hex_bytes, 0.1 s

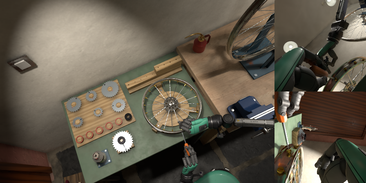R 102 1034 265, -76 42 50, -64 -31 -71, 0, tips 21 44 80, 18 46 124, 6 44 75, -10 40 66, -23 39 60. L 137 1127 149, -24 -22 95, -41 91 11, 11, tips 15 -32 124, 24 -58 125, 6 -58 125, -10 -43 56, -22 -41 51. Base. Camera 1181, -10 91 39, 99 11 0

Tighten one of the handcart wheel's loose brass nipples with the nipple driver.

800800800800800800FFF80080080080080080080080080080080080080080080080A7FC804800800800FFF800800800800800800800800800800800800800800800800800800
